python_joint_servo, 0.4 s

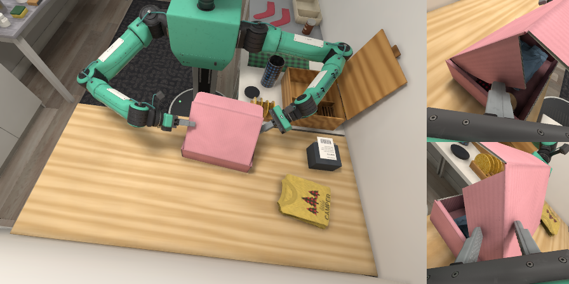R joints 70 36 -64 99 -55 63 -105, 553 10 164, -25 86 -44, 52 50 69, 53. L joints 95 85 -95 118 127 -45 -47, 532 319 144, 36 -74 -57, -90 -44 1, 0. Torso joints 512. Base. Camera 1003 113 888, -46 1 -89, -11 99 7
right.servo_j([1.215, 0.624, -1.115, 1.731, -0.965, 1.098, -1.828])
right.gripper.move(0.053)
left.servo_j([1.650, 1.486, -1.659, 2.054, 2.213, -0.782, -0.826])
left.gripper.move(0.000)
torso.move(0.512)
base.move(0.000, 0.000, 0.000)

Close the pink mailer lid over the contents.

right.servo_j([1.188, 0.631, -1.107, 1.758, -0.986, 1.085, -1.893])
right.gripper.move(0.052)
left.servo_j([1.629, 1.492, -1.666, 2.062, 2.213, -0.762, -0.845])
left.gripper.move(0.003)
